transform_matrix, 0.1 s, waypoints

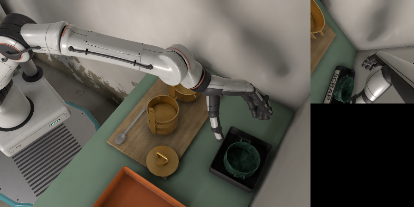R 737 507 138, 65 -10 -76, 16 99 1, 119, tips 21 -4 176, 30 136 178, 6 136 178, -18 137 173, -39 134 152. Base. Camera 902 65 908, -42 33 -84, 65 76 -3
matrix: -0.746 0.158 0.647 0.737 0.127 0.987 -0.096 0.507 -0.654 0.010 -0.757 0.138; gripper: 0.119; thumb: 0.021 -0.004 0.176; index: 0.030 0.136 0.178; middle: 0.006 0.136 0.178; ring: -0.018 0.137 0.173; little: -0.039 0.134 0.152
base: 0.000 0.000 0.000

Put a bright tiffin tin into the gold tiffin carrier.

matrix: -0.758 0.119 0.641 0.693 0.100 0.993 -0.067 0.519 -0.645 0.014 -0.764 0.152; thumb: 0.021 -0.003 0.176; middle: 0.006 0.137 0.178; ring: -0.017 0.137 0.172; little: -0.040 0.137 0.151
base: -0.001 0.001 0.000
